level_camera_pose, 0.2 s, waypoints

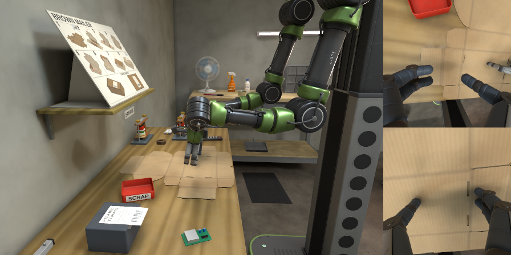R 20 480 1107, -7 100 2, 10 -1 100, 105, tips 0 -61 145, 12 59 147, -12 62 146. L -8 372 843, -16 97 19, 11 -17 98, 48, tips 0 33 129, 12 -32 131, -12 -32 131. Base. Camera 498, 0 28 96, 100 1 0
R505620527493600502510499600105t500500500i500500500m500500500 L498593461484597519511483598048t500500500i500500500m500500500 B500500500

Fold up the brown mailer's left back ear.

R506622527494600502509498600089t500502501m500495502 L498593461485597519511483598048
